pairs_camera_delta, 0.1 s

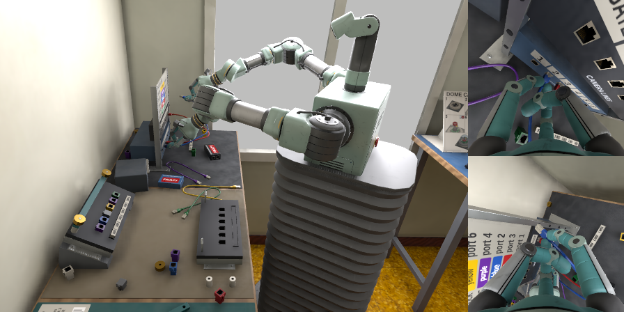R -211 -268 1458, -83 38 41, 51 81 30, 15, tips 0 27 100, 8 5 147, -9 5 147. L -273 -52 1358, -78 55 31, -61 -78 -15, 19, tips 0 -28 102, 5 -9 146, -12 -5 147. Base. Camera 697, 5 -88 -48

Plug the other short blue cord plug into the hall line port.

R: position x=+1 y=+0 z=-1 grip=+3 thumb thumb_x=+0 thumb_y=+0 thumb_z=-1 index index_x=-20 index_y=-2 index_z=-11 middle middle_x=+20 middle_y=-2 middle_z=-11 | L: position x=+3 y=+0 z=+0 rotation rx=-0.1 ry=+0.1 rz=+0.0 grip=-15 thumb thumb_x=+0 thumb_y=+0 thumb_z=-1 index index_x=-11 index_y=+3 index_z=-6 middle middle_x=+12 middle_y=+1 middle_z=-5 | base forward=+0 left=+0 turn_left=+0.0
